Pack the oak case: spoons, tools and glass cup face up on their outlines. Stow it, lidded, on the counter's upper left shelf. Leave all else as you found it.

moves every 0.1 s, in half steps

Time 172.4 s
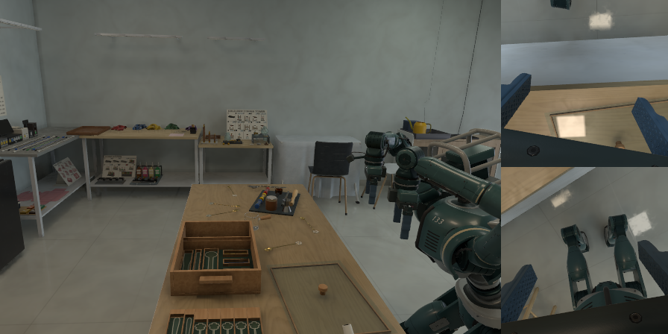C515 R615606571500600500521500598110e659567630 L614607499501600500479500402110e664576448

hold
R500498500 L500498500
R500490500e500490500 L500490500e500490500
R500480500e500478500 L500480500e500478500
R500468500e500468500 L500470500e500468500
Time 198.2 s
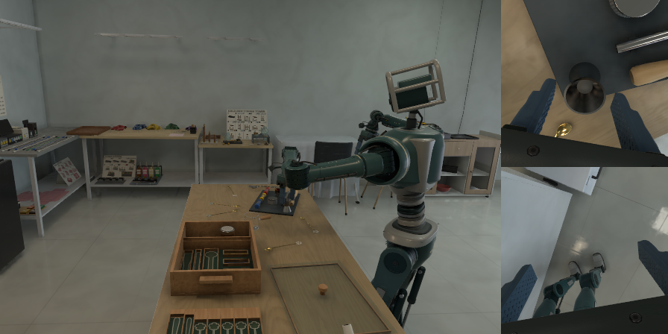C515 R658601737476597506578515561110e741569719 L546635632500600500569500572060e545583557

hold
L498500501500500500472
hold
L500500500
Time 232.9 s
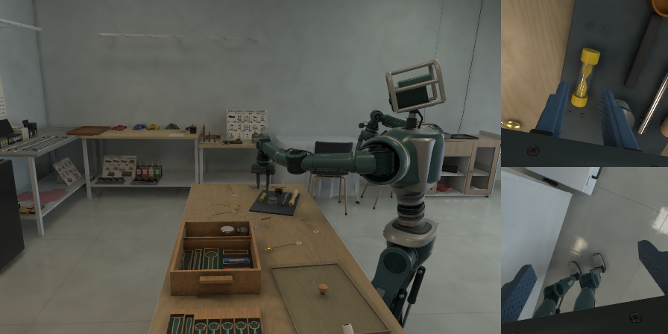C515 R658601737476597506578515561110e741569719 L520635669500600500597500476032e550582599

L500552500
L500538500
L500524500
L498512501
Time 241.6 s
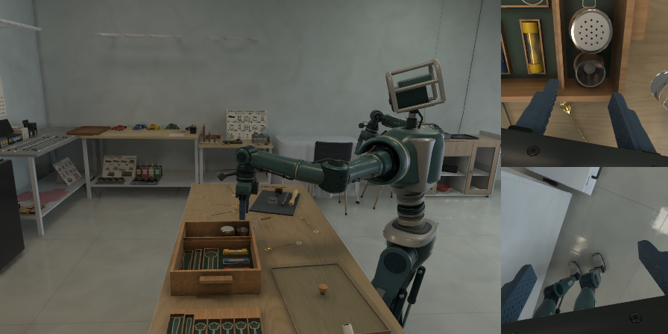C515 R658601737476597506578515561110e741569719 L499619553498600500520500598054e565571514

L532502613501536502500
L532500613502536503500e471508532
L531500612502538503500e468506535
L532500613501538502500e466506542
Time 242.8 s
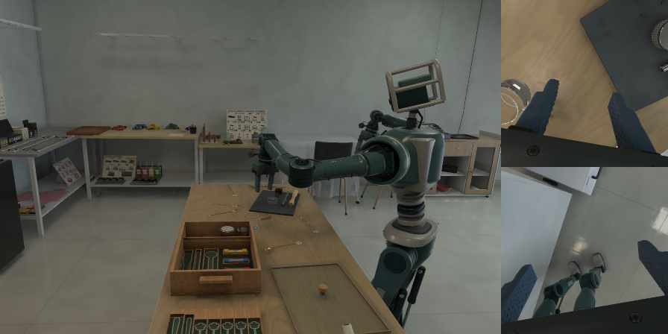C515 R658601737476597506578515561110e741569719 L520619624496600507585500553054e545578550

L534500612504536502500
L532500613503538501500
L532500613503538501500
L534500612503536501500
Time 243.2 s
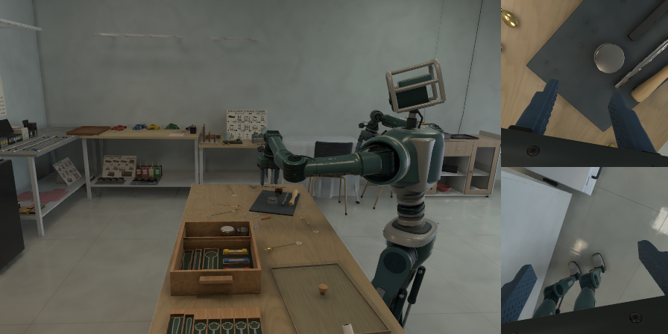C515 R658601737476597506578515561110e741569719 L526619647497600509596500528054e543579570

L534500612504536502500
L534500612504536502500
L533500610503536501500
L533500610504536499500
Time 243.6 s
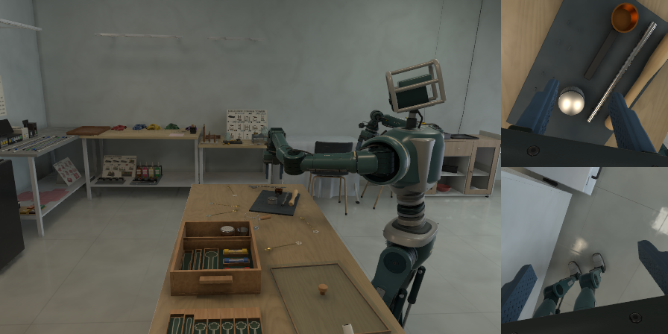C515 R658601737476597506578515561110e741569719 L533619671500599512600500502054e546578592

L533500603504534499500
L529500591503530501500
L520498566503522501500
L512500543503514501500
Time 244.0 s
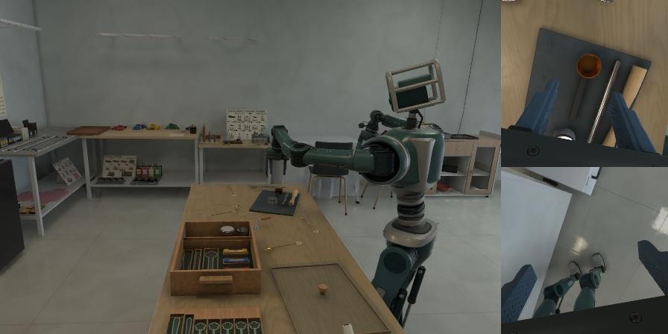C515 R658601737476597506578515561110e741569719 L539619690503599513598500480054e554575610

hold
L501500504
hold
hold
hold
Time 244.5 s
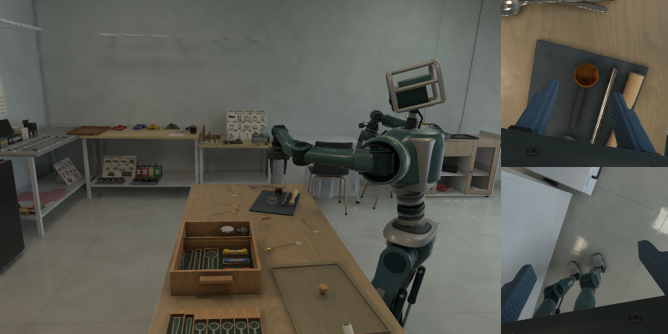C515 R658601737476597506578515561110e741569719 L540619692503599514598500478054e556575612

hold
L500502500
hold
hold
L500500500500502500500
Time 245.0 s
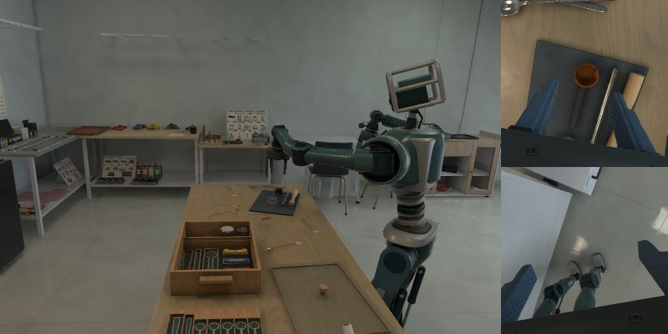C515 R658601737476597506578515561110e741569719 L540619692503599514598500478054e556575612

hold
L499502498500500500475
L498512494496500501500
L498524487494500502500
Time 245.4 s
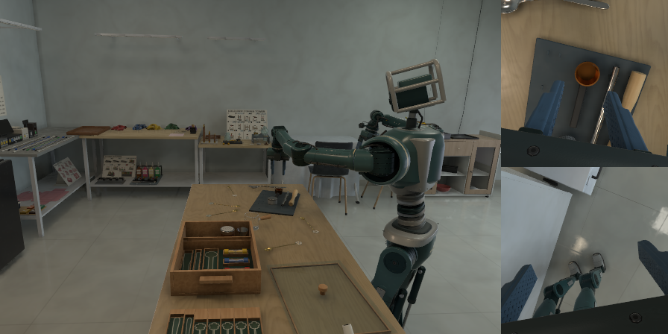C515 R658601737476597506578515561110e741569719 L540621691503599512597500477039e556575612

L499546474488500503500
L497564463483500504500
L498576465483502504500
L499578474488502503500
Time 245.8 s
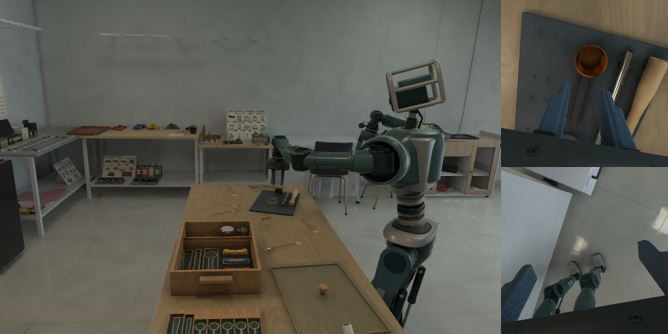C515 R658601737476597506578515561110e741569719 L539634685500600502597500476029e555580610

L500570486494500502500
L499554496
L499538498
L500526500
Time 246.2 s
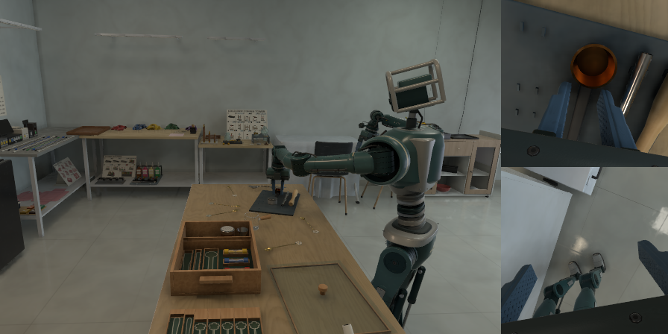C515 R658601737476597506578515561110e741569719 L539645683500600500597500477029e556586610

L500514500
hold
hold
L500500500500500500470
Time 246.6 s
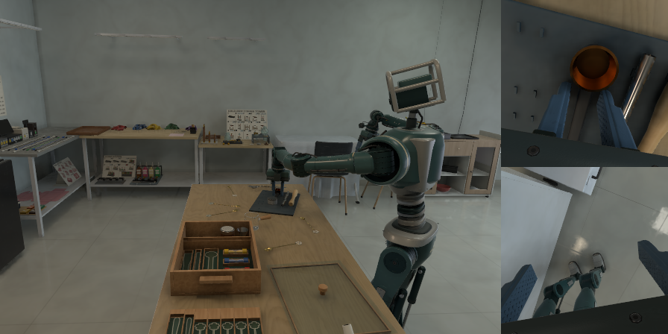C515 R658601737476597506578515561110e741569719 L539646683500600500597500477029e556587610

hold
hold
hold
hold
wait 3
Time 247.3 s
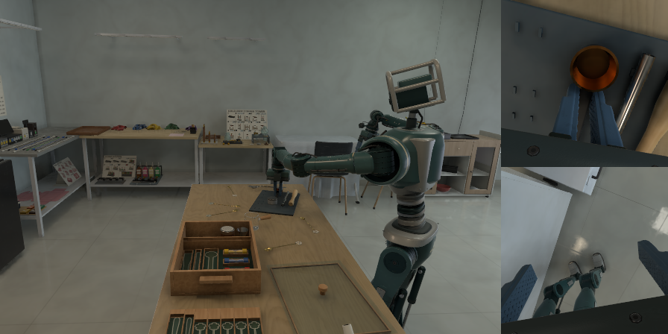C515 R658601737476597506578515561110e741569719 L540646683500600500597500477012e556587610

L500488500
L500470500
L498442497
L497420488
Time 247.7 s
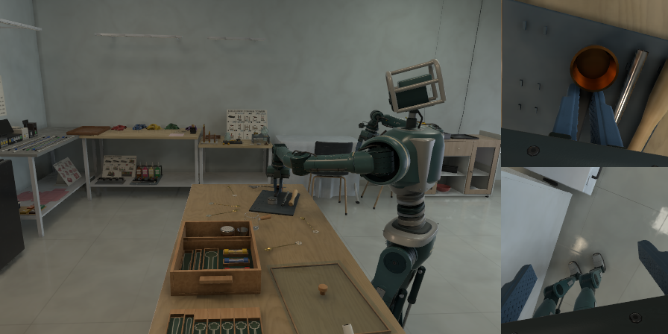C515 R658601737476597506578515561110e741569719 L539640683500600500597500477012e555584609

L488412464500496500500
L481418438499494498500
L471444413499492498500
L469470398499490498500
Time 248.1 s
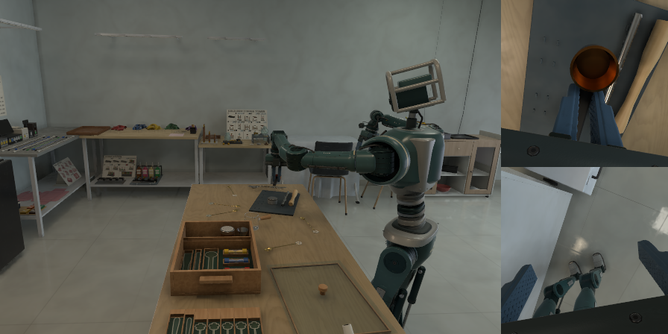C515 R658601737476597506578515561110e741569719 L536624672500600500598500480012e548577598

L466490391500490500500
L466498391500490500500
L466502391499490498500
L465500389497488499500
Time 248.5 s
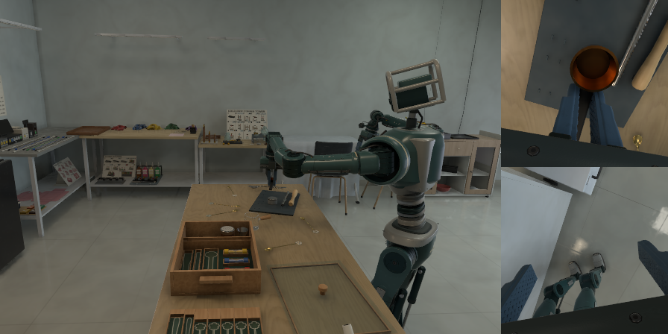C515 R658601737476597506578515561110e741569719 L528623649500600501599500488012e543578575

L465500389498488501500
L466500391500490500500
L466500391499490498500
L465500389499490498500
